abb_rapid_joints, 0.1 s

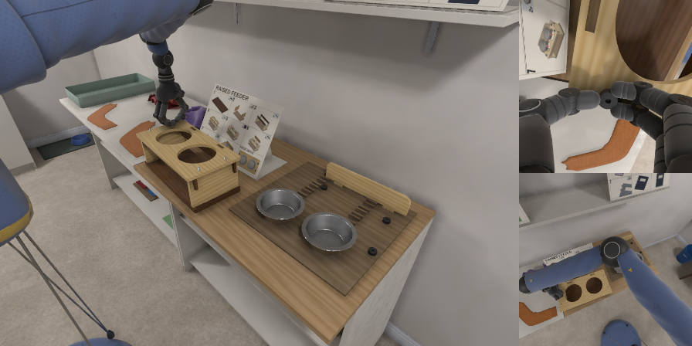R joints 100 -1 -115 78 -67 14 -8, 803 176 156, 0 0 -100, -100 5 0, 12, tips 0 -18 158, 15 16 160, -15 18 160. Torso joints 784. Base. Camera 55 -794 685, 68 48 -56, 57 -82 0
MoveAbsJ [99.5,-1.1,-115.1,77.6,-67.2,14.2,-7.8], vmax, fine, tool0;
g_MoveTo 12.3;
Set_thumb [0.0,-18.2,157.6];
Set_index [15.2,15.7,159.8];
Set_middle [-15.2,17.6,159.9];
Set_torso [783.8];
Set_base [0.0,0.0,0.0];

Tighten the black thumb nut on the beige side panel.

MoveAbsJ [96.7,0.0,-110.5,76.7,-71.5,10.9,15.9], vmax, fine, tool0;
g_MoveTo 0.2;
Set_thumb [0.0,-15.0,155.3];
Set_index [15.2,12.2,158.3];
Set_middle [-15.2,12.4,157.6];
